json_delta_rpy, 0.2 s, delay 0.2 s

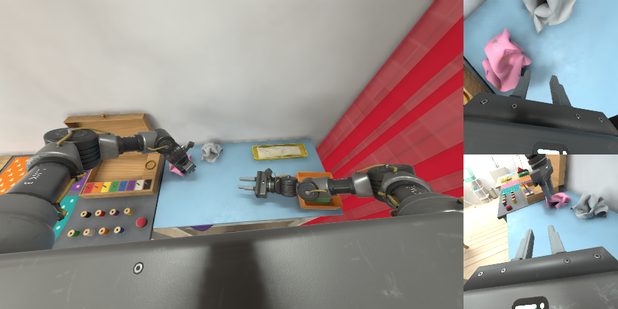R 397 -76 156, 27 91 -30, 96 -29 0, 29. L 535 184 99, 21 -8 -98, -71 -70 -9, 39. Base. Head -5 57. Camera 120 -6 839, 54 -5 -84, -9 -100 0

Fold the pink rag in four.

{"left": {"rotation": {"roll": 0.2, "pitch": 0.0, "yaw": -0.2}}}
